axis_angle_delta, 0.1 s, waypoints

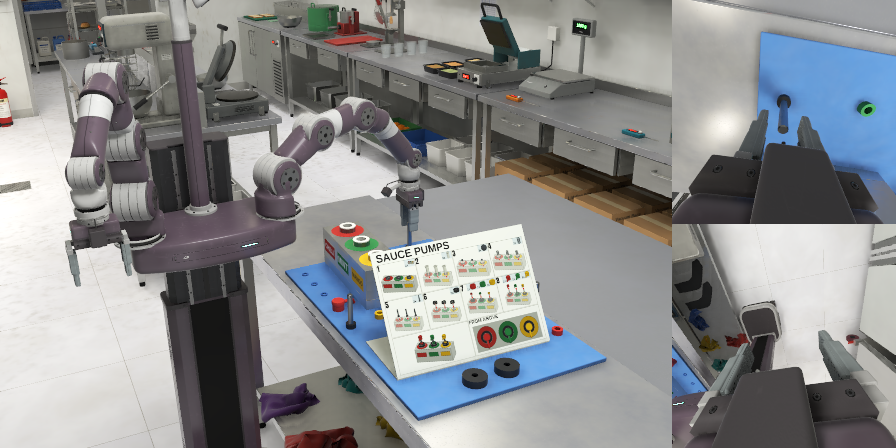R 359 -311 345, 0 0 -100, 0 -100 0, 94. L -91 669 102, 0 1 -100, 100 -3 0, 44. Base. Camera 1902 -414 1023, -86 36 -37, 40 92 -4

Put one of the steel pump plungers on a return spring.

right position: 0.0 0.0 0.0
left position: 0.0 0.0 0.1; rotation: 0.04 -0.31 -0.95 0.3; gripper: 0.6
base: 0.0 0.0 0.0
